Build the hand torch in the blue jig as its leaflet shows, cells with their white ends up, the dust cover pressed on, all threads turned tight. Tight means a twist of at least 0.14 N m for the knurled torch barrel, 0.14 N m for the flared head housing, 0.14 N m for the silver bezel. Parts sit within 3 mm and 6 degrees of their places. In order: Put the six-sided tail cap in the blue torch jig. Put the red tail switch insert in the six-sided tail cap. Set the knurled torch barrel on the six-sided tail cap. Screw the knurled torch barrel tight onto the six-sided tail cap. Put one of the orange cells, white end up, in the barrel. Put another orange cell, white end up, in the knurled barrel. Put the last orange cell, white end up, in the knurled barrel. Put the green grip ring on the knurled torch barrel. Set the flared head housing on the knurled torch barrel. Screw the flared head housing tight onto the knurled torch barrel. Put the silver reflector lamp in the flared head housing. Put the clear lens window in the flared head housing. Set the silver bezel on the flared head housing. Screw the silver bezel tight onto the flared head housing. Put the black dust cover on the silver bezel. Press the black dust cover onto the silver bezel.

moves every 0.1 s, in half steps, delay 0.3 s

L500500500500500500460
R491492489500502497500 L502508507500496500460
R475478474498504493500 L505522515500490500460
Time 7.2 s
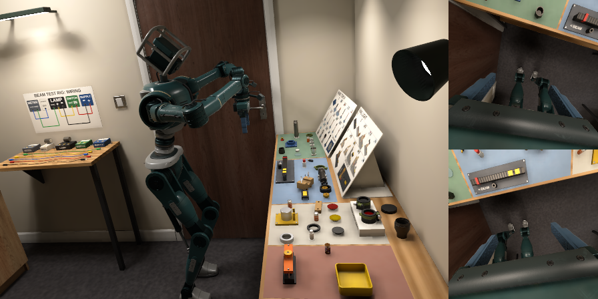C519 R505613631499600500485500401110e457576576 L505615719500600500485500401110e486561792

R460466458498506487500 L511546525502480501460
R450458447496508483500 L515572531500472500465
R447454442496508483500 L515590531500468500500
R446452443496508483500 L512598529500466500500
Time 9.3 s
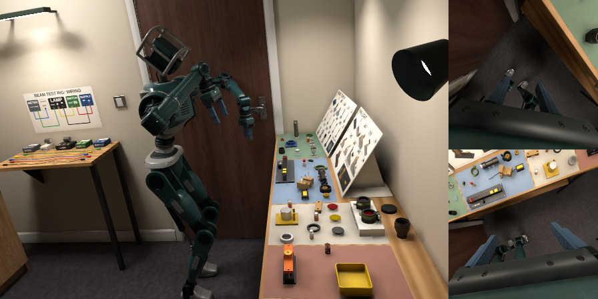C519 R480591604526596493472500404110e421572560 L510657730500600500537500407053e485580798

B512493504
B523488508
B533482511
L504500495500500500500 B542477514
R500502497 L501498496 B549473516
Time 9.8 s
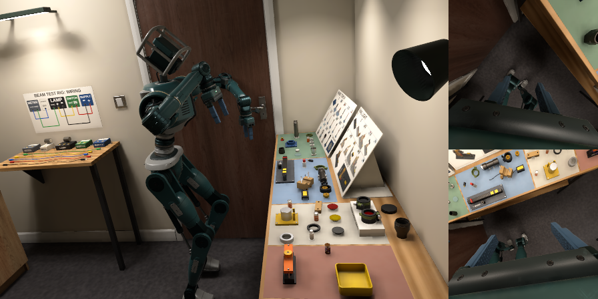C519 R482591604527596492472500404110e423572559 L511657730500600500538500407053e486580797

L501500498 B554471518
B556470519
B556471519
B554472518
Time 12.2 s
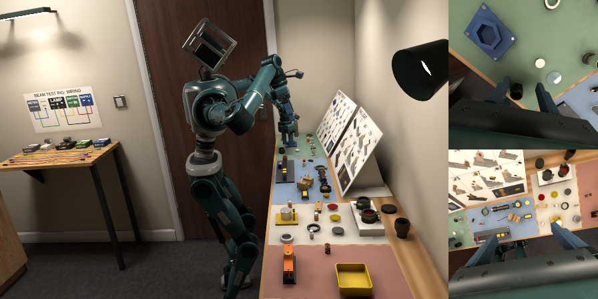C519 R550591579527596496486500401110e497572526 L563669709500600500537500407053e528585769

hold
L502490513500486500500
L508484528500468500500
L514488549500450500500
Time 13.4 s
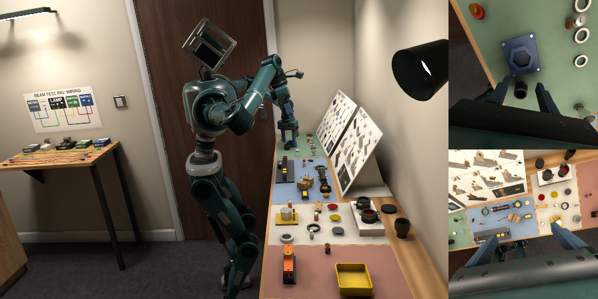C519 R550591579527596496486500401110e497572526 L567670724500600499579500438053e520586776

L491504489501502498500e505494497
L481510479501504498500
L479514475500504500500
L483518480500504500500
L489522491
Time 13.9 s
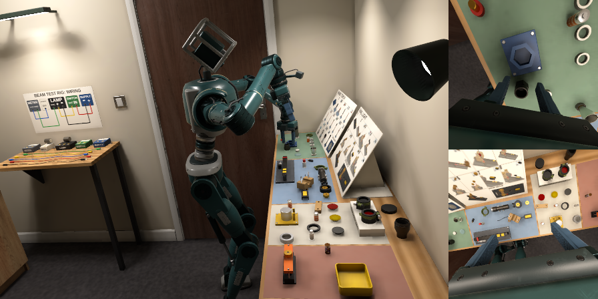C519 R550591579527596496486500401110e497572526 L566670723501600500578500438053e521585776

L495522496
L500514500
hold
L500500500
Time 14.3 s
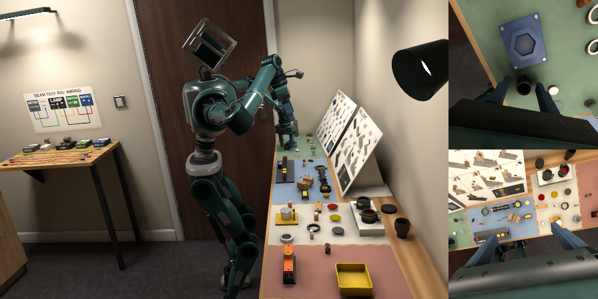C519 R550591579527596496486500401110e497572526 L563675719501600500577500436053e522587774

L500500500500500500470
hold
hold
hold
hold
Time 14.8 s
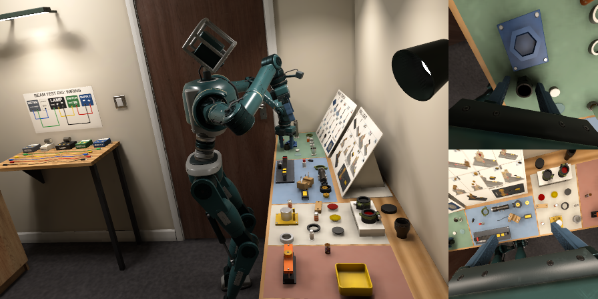C519 R550591579527596496486500401110e497572526 L563676719501600500577500436052e522588774

hold
hold
hold
L505476504
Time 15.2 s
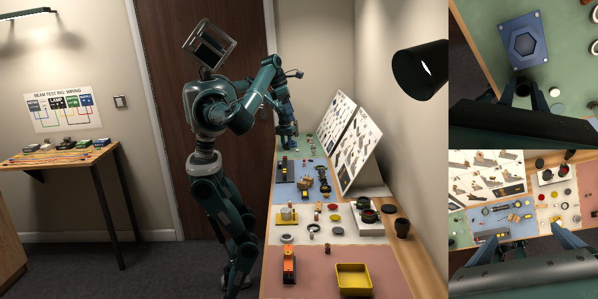C519 R550591579527596496486500401110e497572526 L563676719501600500577500436029e522588774

L511454515499500502500
L527448536
L543456558
L554472572
L557490578
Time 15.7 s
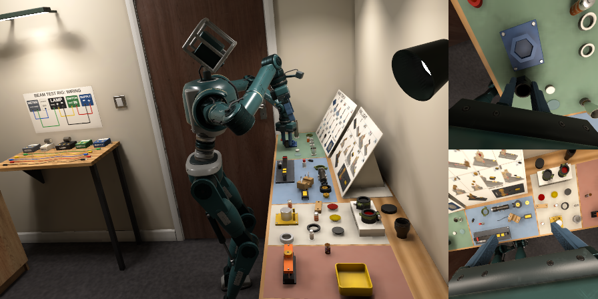C519 R550591579527596496486500401110e497572526 L565670722500600500577500436029e521586775

L546506563
L530516542
L514512520
L505504507
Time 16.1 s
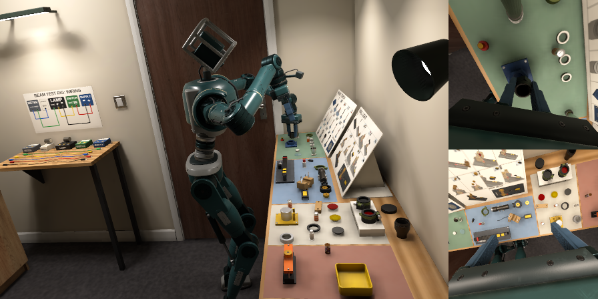C519 R550591579527596496486500401110e497572526 L576665737500600499577500436029e518583778

hold
hold
L494496498
L487494494503500500500
L482498493
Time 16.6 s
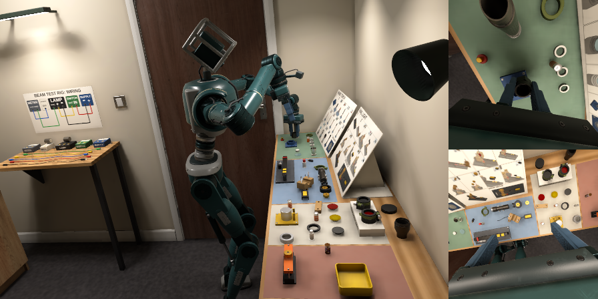C519 R550591579527596496486500401110e497572526 L579667741500600500577500436029e519584777

L484502494500500500500
L490502497
hold
hold
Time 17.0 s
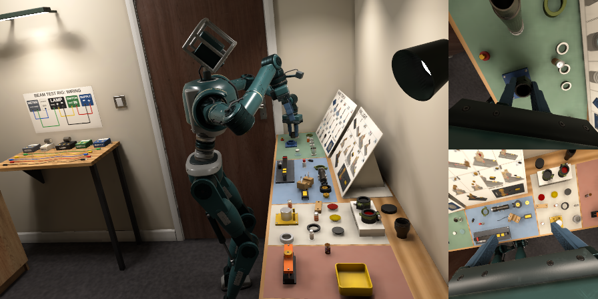C519 R550591579527596496486500401110e497572526 L577666740500600501577500436029e518584778

hold
L498500499
L495502496
L492502494
L492500491
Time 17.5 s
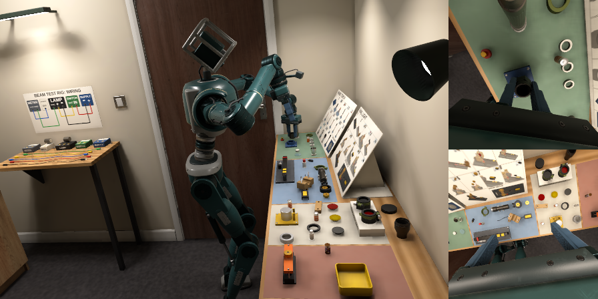C519 R550591579527596496486500401110e497572526 L575666739500600500577500436029e517584778

L492500491
L492502491
L492504494
L494504492e505494497
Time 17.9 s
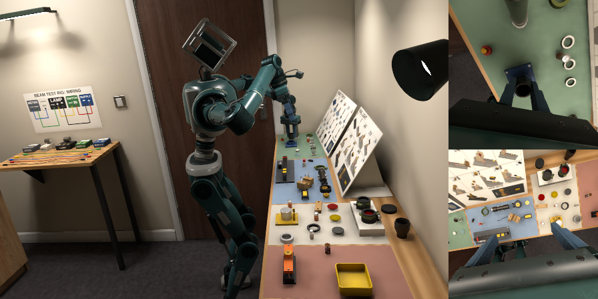C519 R550591579527596496486500401110e497572526 L574667738500600500577500436029e517584779

L495506493
L497508495
L497510497
L498508499
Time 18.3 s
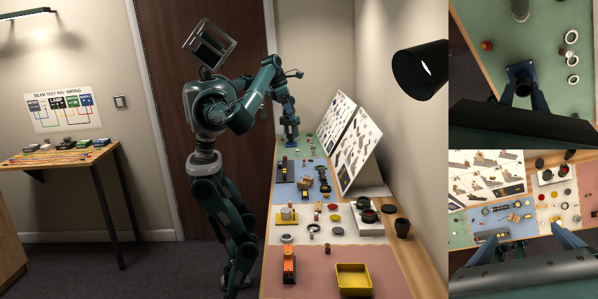C519 R550591579527596496486500401110e497572526 L572667736500600500577500436029e517584778

L500508500
L500508500
L500508500
L500506500
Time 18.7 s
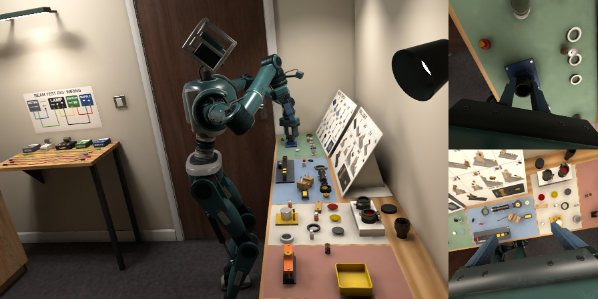C519 R550591579527596496486500401110e497572526 L572669736500600500577500436029e517584778

L500506500
L500508500
L500510500
L500508500
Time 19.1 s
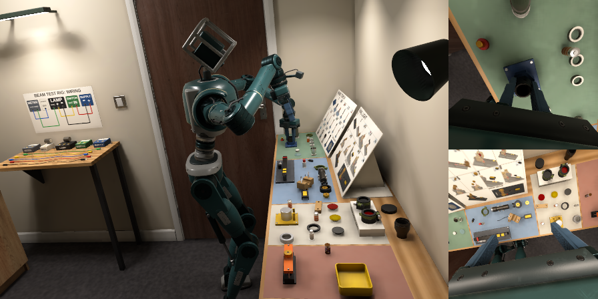C519 R550591579527596496486500401110e497572526 L572671736500600500577500436029e518585778

L499508502
L499512502
L500500500
hold
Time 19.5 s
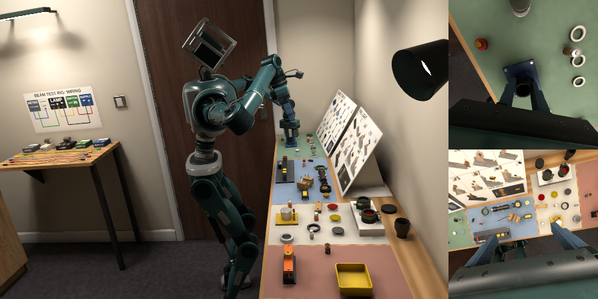C519 R550591579527596496486500401110e497572526 L572672736500600500577500436029e518585778

hold
hold
hold
hold
L499500502500500500512
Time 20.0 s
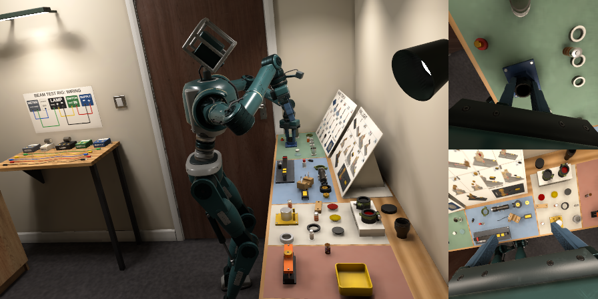C519 R550591579527596496486500401110e497572526 L572672736500600500577500436029e518585778

hold
hold
hold
hold
hold
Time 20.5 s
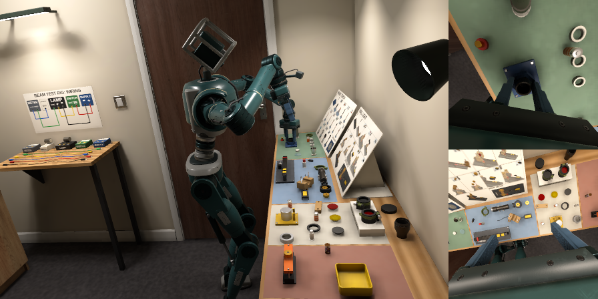C519 R550591579527596496486500401110e497572526 L572672736500600500577500436041e518585778

L500478500499494502500
L500458500499484502500
L500458500500456500500
L500470500500428500500
L500476500500414500500
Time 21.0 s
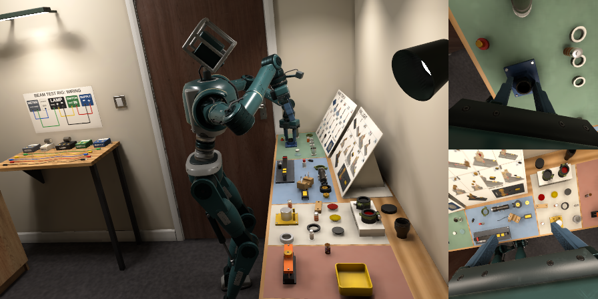C519 R550591579527596496486500401110e497572526 L572670736500600500578500437041e517585778

L500478500500412500493
L501478498500414500500e499488502
L501476498502414501500
L500476500502414501500
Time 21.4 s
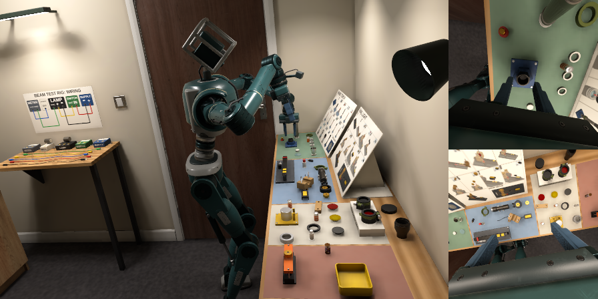C519 R550591579527596496486500401110e497572526 L572663736500600500598500479041e515583779

L500478500500416500500
L500480500500430500500
L500486500500448500500
L500492500500472500500
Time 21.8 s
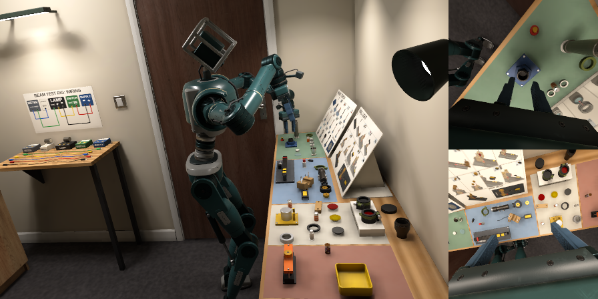C519 R550591579527596496486500401110e497572526 L572658736499600500590501543034e515581780

hold
hold
hold
B498498500
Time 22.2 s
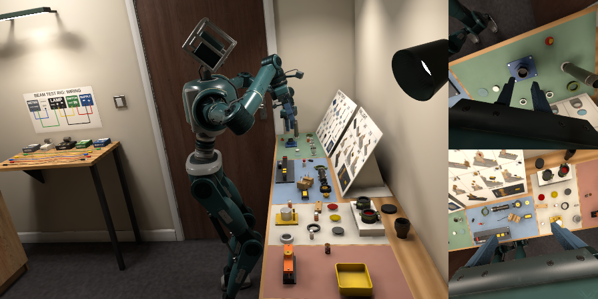C519 R550591579527596496486500401110e497572526 L572654736500600500567501575034e514580780

B494491501
B490483503
B487479503
B488481502
B492487502
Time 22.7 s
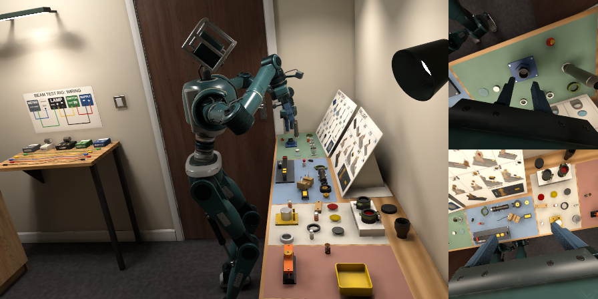C519 R549591578527596496486500401110e496572525 L571655735499600499566501575034e513580779

hold
hold
hold
hold
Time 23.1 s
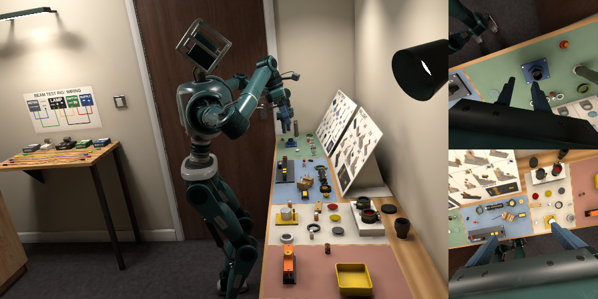C519 R544591570527596497486500401110e492572517 L565654727500600500566500575034e507580772

hold
hold
hold
L496490515500494500500
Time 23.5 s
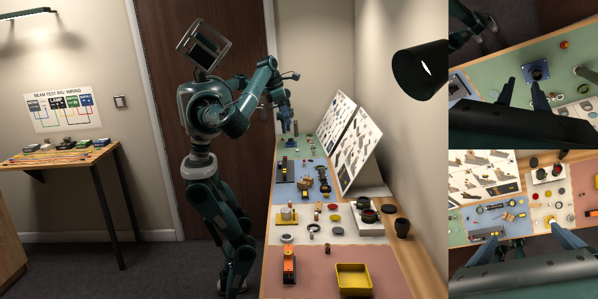C519 R545591571527596496487500401110e493572517 L565654728500600500566501575034e507580772

L491482535500488500500
L485492561501482498500
L478510584500476500500
L476526593500472500500
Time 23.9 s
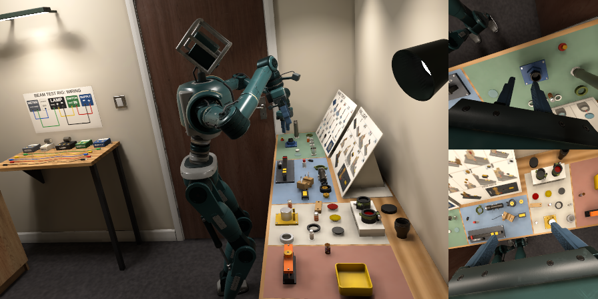C519 R545591571527596496486500401110e493572517 L564653730500600500563501577034e506580772

L475536591500472500500
L477548586500472500500
L479556577500472500500
L486558554502478501500
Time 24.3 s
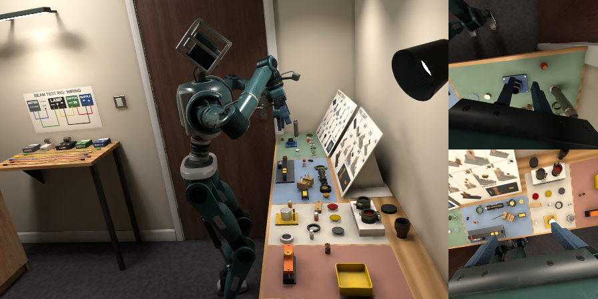C519 R545591571527596496487500401110e493572517 L560656748500600500548500588034e495581777

L493552530502484501500
L497530513501490498500
hold
L500500500
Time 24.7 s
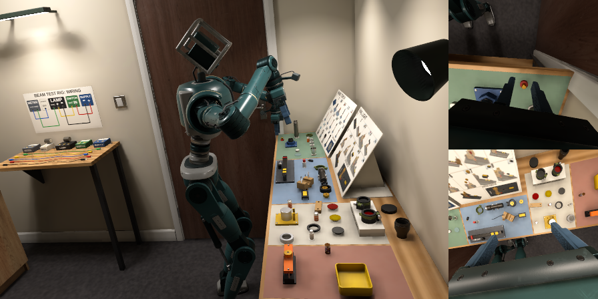C519 R545591571527596496486500401110e493572517 L556668762499600500531501595034e489583779

hold
hold
hold
L518506494
L536514489
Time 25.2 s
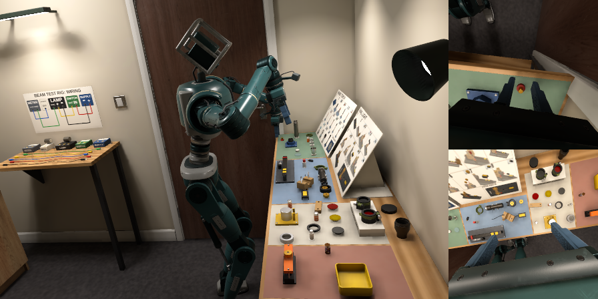C519 R545591571527596496486500401110e493572517 L556670763500600500528500596034e489584779

L533520489e541504485
L521520494
L510510498500500500500
hold
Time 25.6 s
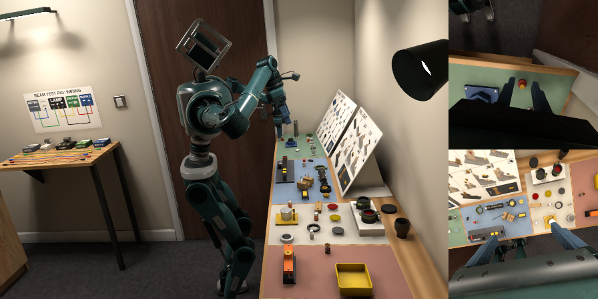C519 R545591571527596496486500401110e493572517 L561672761500600500529500596034e493585778

hold
L500500500500500500473
hold
hold
hold
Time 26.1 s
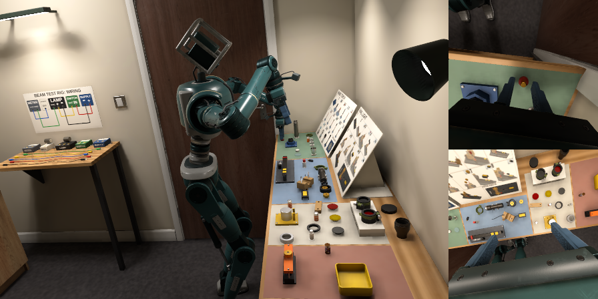C519 R545591571527596496487500401110e493572517 L563674761500600500528500596034e497585776

hold
hold
hold
L500500500500500500497
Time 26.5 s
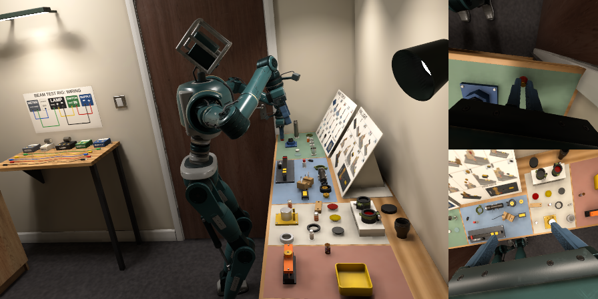C519 R545591571527596496486500401110e493572517 L563674761500600500528500596011e497585776

L500500500500500500497
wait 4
L501478496500494500500
L502456488500486500500
L505448473500476500500
L508452454500470500500
L511460438500468500500
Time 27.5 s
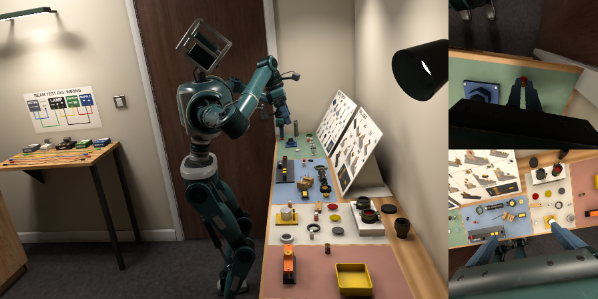C519 R545591571527596496486500401110e492572517 L563671760500600500525500597010e497585777

L511472431500468500500
L512484427500468500500
L511494428500470500500
L508506444500474500500
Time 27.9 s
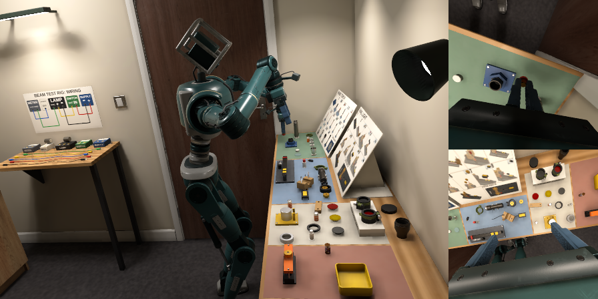C519 R545591571527596496486500401110e493572517 L564662749500600500503500600010e497582776

L505514463500482500500e524502487
L503512481500490500500e515500492
Le504496498
hold
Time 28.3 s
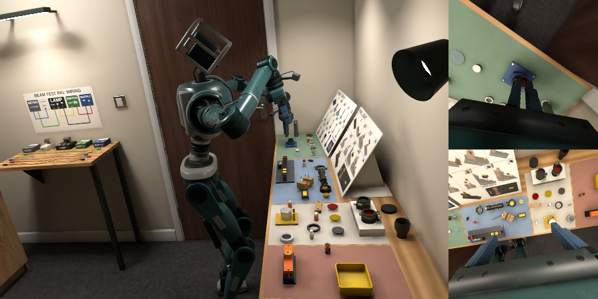C519 R545591571527596496486500401110e493572517 L566661736500600500482500598010e504583773

hold
hold
L506500500
L510500501
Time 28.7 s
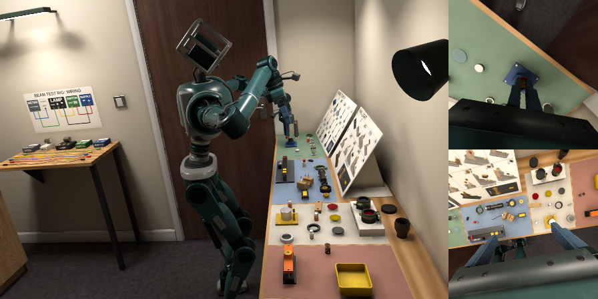C519 R545591571527596496486500401110e493572517 L567662734500600500480500598010e506583772

L512500502
L512500502
L512502502
L512502502
L510502501
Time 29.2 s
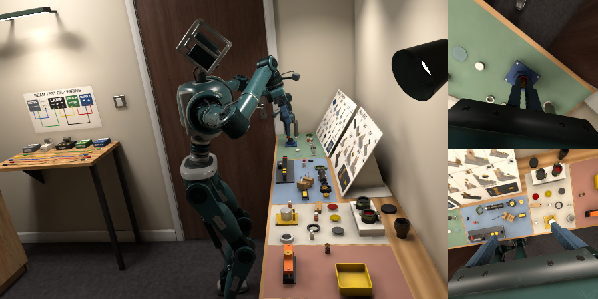C519 R545591571527596496486500401110e493572517 L568662734500600500480500598010e507583771

L507504501
L506506502
L503506503
L500508500
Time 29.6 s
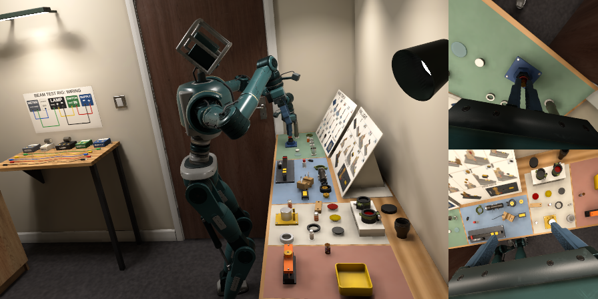C519 R545591571527596496487500401110e493572517 L571663735500600500480500598010e509583770

L500508500
L500508500
L500508500
L500510500
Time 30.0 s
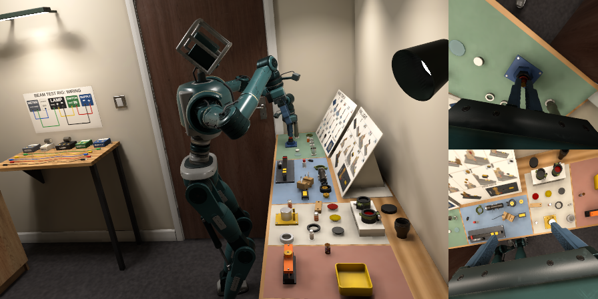C519 R545591571527596496486500401110e493572517 L572664735500600500480500598010e510584770

L500510500
L500508500
L500508500
L500508500
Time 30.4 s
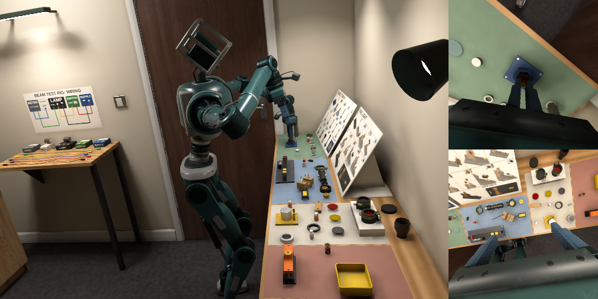C519 R545591571527596496486500401110e493572517 L572666735500600500480500598010e510584770

L500508500
L500508500
L500500500
hold
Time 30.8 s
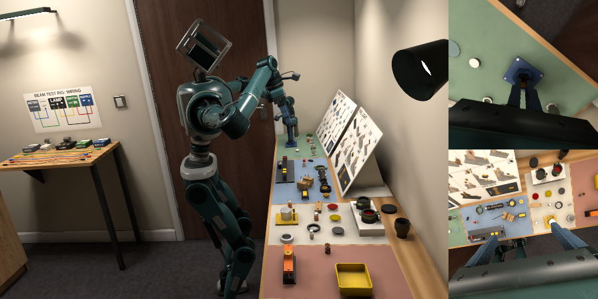C519 R545591571527596496486500401110e493572517 L572668735500600500480500598010e510585769

hold
hold
hold
hold
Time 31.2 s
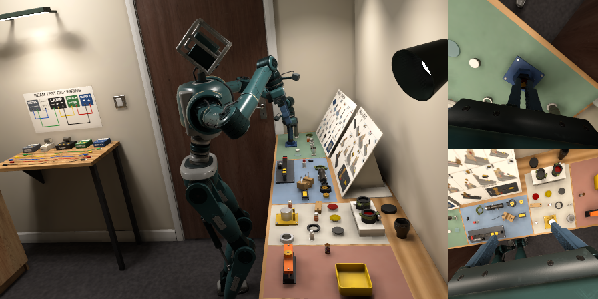C519 R545591571527596496486500401110e493572517 L572668735500600500480500598010e510585769

L500500500500500500511
hold
hold
hold
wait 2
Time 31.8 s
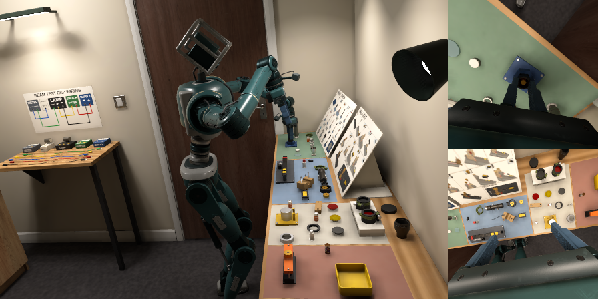C519 R545591571527596496486500401110e493572517 L572668735500600500480500598021e510585769

L502476504499480502528
L505450507499458502500
L514432520500434500500
L521430537500416500500
L531438553500408500500
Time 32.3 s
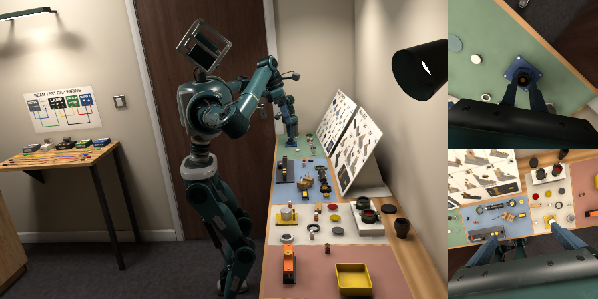C519 R545591571527596496487500401110e493572517 L572664736500600500469500595028e510585770

L538450564502406501500
L541464569502408501500e514488493
L541478569500412500500e516490490
L531496556500428500500e516498490
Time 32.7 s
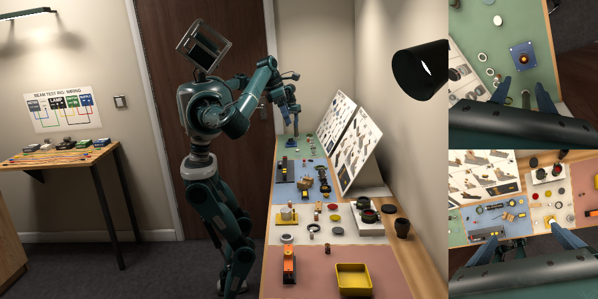C519 R545591571527596496487500401110e493572517 L577650745500600499419500559049e508581771

L523508538502450501500e516504490
L513510519503474500500e511504493
hold
hold
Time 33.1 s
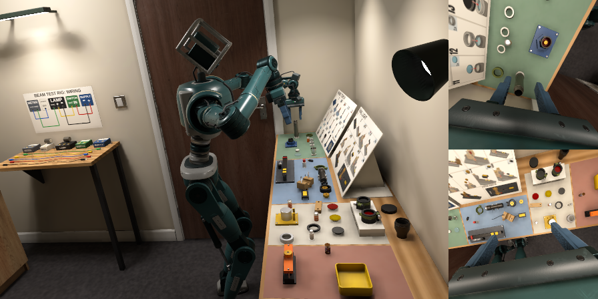C519 R545591571527596496486500401110e493572517 L585647758499600499400499503049e511579769

hold
L500512518
L500526534
L497538531
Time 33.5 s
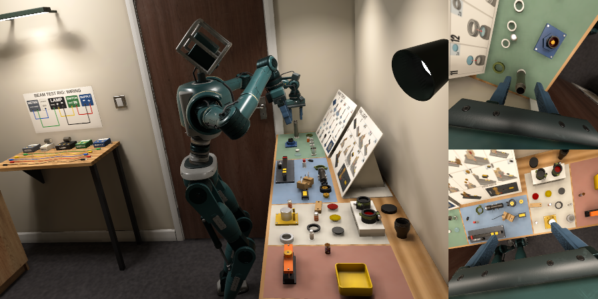C519 R545591571527596496486500401110e493572517 L586648759500600500400500496049e512580768

L499542520
L499544510
L500542503
L500528500
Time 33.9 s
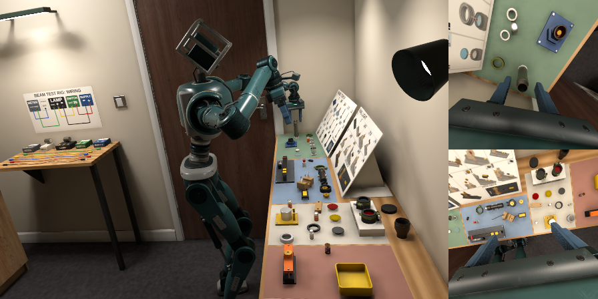C519 R545591571527596496487500401110e493572517 L586654765500600500400500496049e512582768

hold
hold
L498498499500500500468
hold
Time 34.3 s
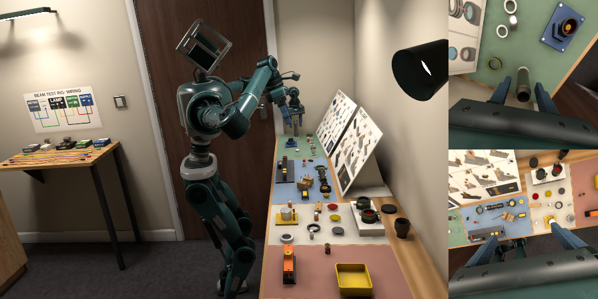C519 R545591571527596496486500401110e493572517 L586661766500600500400500496049e514585767

hold
hold
hold
hold
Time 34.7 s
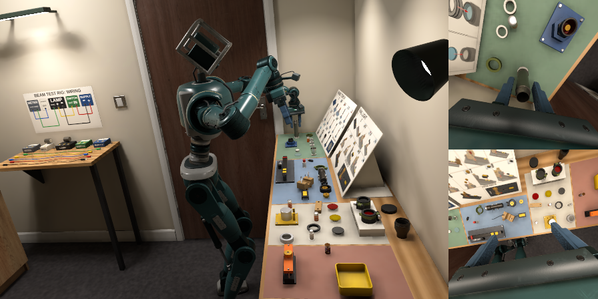C519 R545591571527596496486500401110e493572517 L586661766500600500400500496033e513585767

hold
L500500500500500500492
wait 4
L502476501
L500450500500498500500
L496444492500494500500
L494452479500490500500
